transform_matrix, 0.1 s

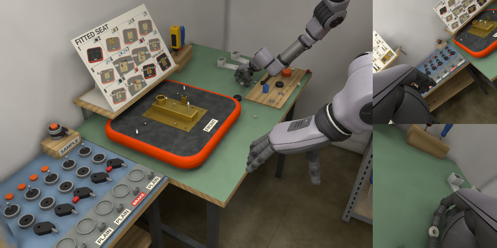R 194 -602 -8, 2 -3 -100, 24 -97 4, 7, tips 15 29 108, 22 59 109, 5 44 72, -11 40 64, -27 38 58. L 475 325 399, 6 7 -100, -74 67 0, 96, tips 15 12 123, 26 -105 124, 5 -106 125, -16 -106 122, -40 -102 103. Base. Camera 755 751 893, -16 -77 -62, -97 22 -3
right matrix: 0.970 0.241 0.021 0.194 0.242 -0.970 -0.032 -0.602 0.013 0.036 -0.999 -0.008; gripper: 0.007; thumb: 0.015 0.029 0.108; index: 0.022 0.059 0.109; middle: 0.005 0.044 0.072; ring: -0.011 0.040 0.064; little: -0.027 0.038 0.058
left matrix: -0.666 -0.743 0.058 0.475 -0.741 0.669 0.065 0.325 -0.087 0.000 -0.996 0.399; gripper: 0.096; thumb: 0.015 0.012 0.123; index: 0.026 -0.105 0.124; middle: 0.005 -0.106 0.125; ring: -0.016 -0.106 0.122; little: -0.040 -0.102 0.103
base: 0.000 0.000 0.000

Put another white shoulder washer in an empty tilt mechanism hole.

right matrix: 0.966 0.258 0.022 0.196 0.259 -0.965 -0.032 -0.595 0.013 0.036 -0.999 0.008; gripper: 0.005; thumb: 0.015 0.031 0.108; index: 0.022 0.057 0.109; little: -0.027 0.038 0.057
